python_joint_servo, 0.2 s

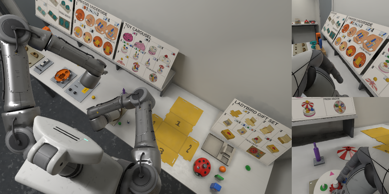R joints 83 -2 -108 92 -142 95 9, 482 120 867, 46 37 -81, 62 -78 -1, 8, tips 16 32 134, 17 65 136, 7 48 68, -11 47 60. L joints 119 53 -121 124 -125 74 1, 603 201 1142, 55 -26 -79, -43 -90 0, 16, tips 15 -28 134, 16 -73 136, 7 -47 80, -11 -44 71. Torso joints 825. Base. Camera 54 -218 2015, 46 12 -88, 33 -94 4
right.servo_j([1.442, -0.028, -1.880, 1.607, -2.476, 1.656, 0.158])
right.gripper.move(0.008)
right.move_thumb(0.016, 0.032, 0.134)
right.move_index(0.017, 0.065, 0.136)
right.move_middle(0.007, 0.048, 0.068)
right.move_ring(-0.011, 0.047, 0.060)
left.servo_j([2.075, 0.928, -2.119, 2.159, -2.188, 1.285, 0.010])
left.gripper.move(0.016)
left.move_thumb(0.015, -0.028, 0.134)
left.move_index(0.016, -0.073, 0.136)
left.move_middle(0.007, -0.047, 0.080)
left.move_ring(-0.011, -0.044, 0.071)
torso.move(0.825)
base.move(0.000, 0.000, 0.000)

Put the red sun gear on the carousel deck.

right.gripper.move(0.014)
right.move_thumb(0.015, 0.028, 0.134)
right.move_index(0.017, 0.070, 0.136)
right.move_middle(0.007, 0.048, 0.069)
right.move_ring(-0.011, 0.046, 0.062)
